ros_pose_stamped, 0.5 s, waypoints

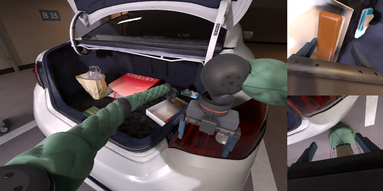R 443 34 440, 0 0 -100, 0 -100 0, 110. L 1177 324 114, 63 -23 -74, 70 -26 67, 96. Camera 141 49 744, 74 45 -50, 52 -86 0
right_pose: {position: {x: 0.4432, y: 0.0336, z: 0.4395}, orientation: {x: 1.000, y: 0.000, z: -0.001, w: 0.001}}
right_gripper: {position: 0.1100}
left_pose: {position: {x: 1.1766, y: 0.3241, z: 0.1138}, orientation: {x: 0.766, y: 0.534, z: 0.206, w: 0.293}}
left_gripper: {position: 0.0961}

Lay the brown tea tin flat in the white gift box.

right_pose: {position: {x: 0.4435, y: 0.0336, z: 0.4394}, orientation: {x: 1.000, y: 0.000, z: -0.002, w: 0.002}}
left_pose: {position: {x: 1.1767, y: 0.3240, z: 0.0719}, orientation: {x: 0.765, y: 0.535, z: 0.206, w: 0.293}}
left_gripper: {position: 0.0960}
